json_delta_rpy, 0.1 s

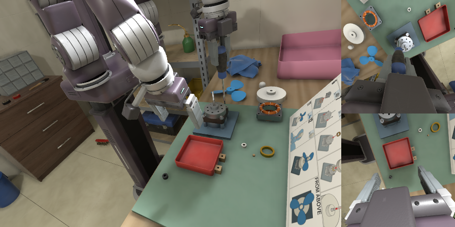R 379 -233 214, 3 26 -97, 99 -11 1, 94. L 427 -2 269, 0 0 -100, -66 -75 0, 29. Base. Camera 584 -545 497, -49 66 -57, 87 43 -24

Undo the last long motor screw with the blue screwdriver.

{"left": {"position": {"x": 0.2, "y": 5.0, "z": 0.4}, "rotation": {"roll": 0.1, "pitch": 0.0, "yaw": -9.9}, "grip": 0.00}}
